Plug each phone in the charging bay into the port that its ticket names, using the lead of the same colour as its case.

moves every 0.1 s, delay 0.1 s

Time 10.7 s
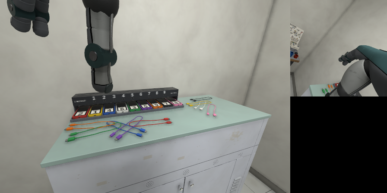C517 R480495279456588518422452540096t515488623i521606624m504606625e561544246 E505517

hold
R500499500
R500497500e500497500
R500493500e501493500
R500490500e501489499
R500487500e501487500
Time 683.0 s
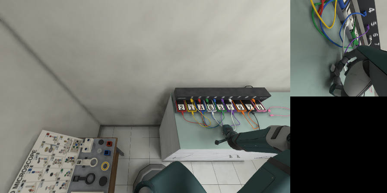C555 R644693305544589490523500597004t517532607i518559608m507544568e595562259 E560555

R500492491500501500500t502508495i502490494m500500497
R500500486500502500500t500505496i501492496m500500497
R501507490m500500497
R501511496
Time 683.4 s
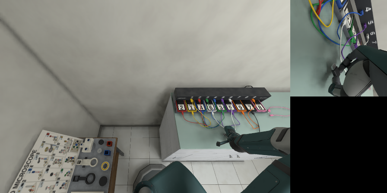C555 R644692301544589489525500597004t519532607i518559608m507544564e595561257 E560555

R500511499m500501498
R500508500t500504498i501494497m500501499
R501504500t500501499i500498499m500500501
Rt500499500i500501500
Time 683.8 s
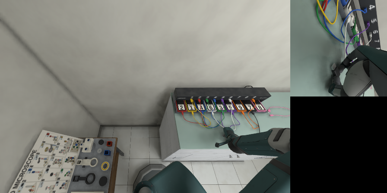C555 R644695301544589489525500597005t518532606i518559608m507545563e597563259 E560555

Rt501497500i500502500
R500503500500501501500
R501503499502508508500
R501503498505516514500
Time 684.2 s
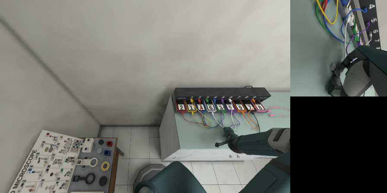C555 R644696301540591488529500596007t518530606i518560607m507544564e597563258 E560555

R501503498507521517500t500499502i499502502
R501502499509523518500t501499502
R501502499510525517500
R501503498511526516500i499502502
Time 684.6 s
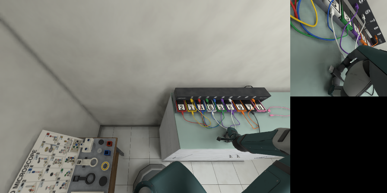C555 R643696301513599492558499581008t518530607i518561607m507544564e598562257 E560555

R501503498513527515500
R501503498514527513500
R501503497516527511500i499502502
R501503497517526510500
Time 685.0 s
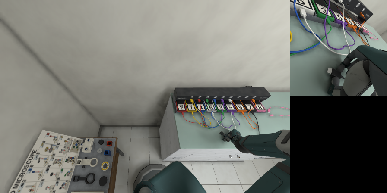C555 R642696301494599512585499553008t518530607i518561608m507544564e599563256 E560555

R500503498517524509500
R500504498518523508500t501499501
R499504498519521506500
R499504498519519505500i500502501
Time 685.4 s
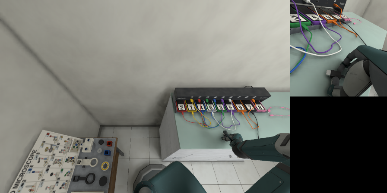C555 R642696302492591540598499522008t519530607i518561609m507544564e601565256 E560555

R499504498519516503500
R499504499519514502500i499501500
R499504499519513502500
R499504499518511501500t499500500
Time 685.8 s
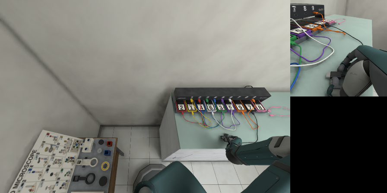C555 R643696302501577564600499500009t520529608i518562608m507544564e604571258 E560555

R499503499512507501500t499500499
hold
hold
R499503500500500500500
